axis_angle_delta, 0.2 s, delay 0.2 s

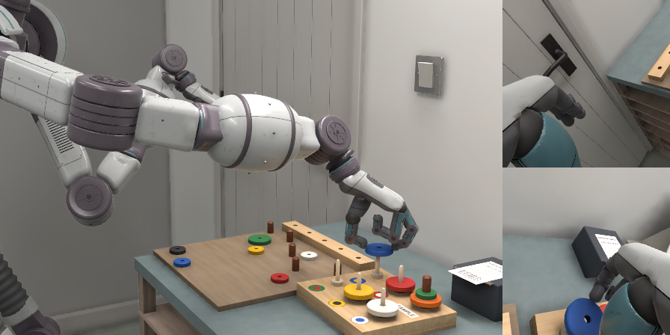R 920 -365 93, -1 -1 -100, 96 -29 0, 29, tips 23 24 136, 24 92 136, 9 55 79. L 561 217 206, 0 0 -100, -100 0 0, 119, tips 21 13 152, 30 -130 154, 6 -130 154. Base. Camera 634 -1710 571, 2 97 -22, 100 -2 0

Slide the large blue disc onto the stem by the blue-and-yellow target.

right position: -0.1 0.1 -3.1; rotation: -0.31 -0.90 0.31 0.1; gripper: 1.4; thumb: 0.2 1.8 -0.6; index: 0.2 -1.7 -0.6; middle: 0.0 0.0 0.1
left position: 0.0 0.0 0.0
base: 0.0 0.0 0.0
